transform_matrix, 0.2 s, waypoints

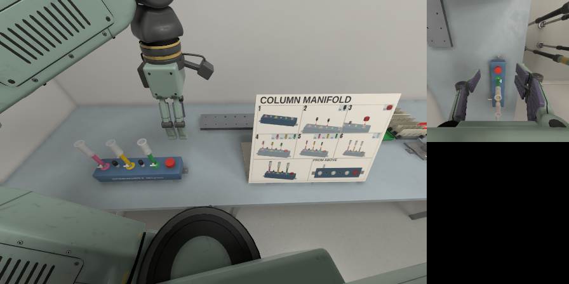R 512 23 248, 0 0 -100, -99 15 0, 70. Base. Head -10 50. Camera 232 -14 487, 64 -11 -76, -18 -98 0
matrix: -0.146 -0.989 0.002 0.512 -0.989 0.146 0.000 0.023 0.000 -0.002 -1.000 0.248; gripper: 0.070
base: 0.000 0.000 0.000
head: -0.177 0.867

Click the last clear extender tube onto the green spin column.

done
